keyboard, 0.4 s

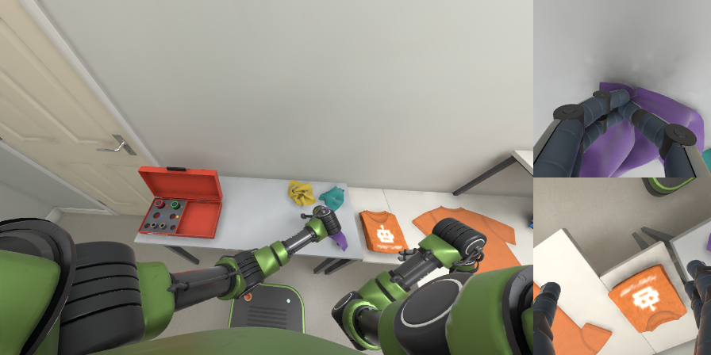R 555 688 114, 0 100 0, -87 0 50, 126, tips 0 -75 146, 12 74 147, -12 74 147. L 234 849 324, 0 100 0, 12 0 99, 0, tips 0 5 145, 12 -2 146, -12 -5 147. Base. Camera 881, 0 81 59, 100 0 0

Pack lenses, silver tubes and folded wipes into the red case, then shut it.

L> a12 r33 s1
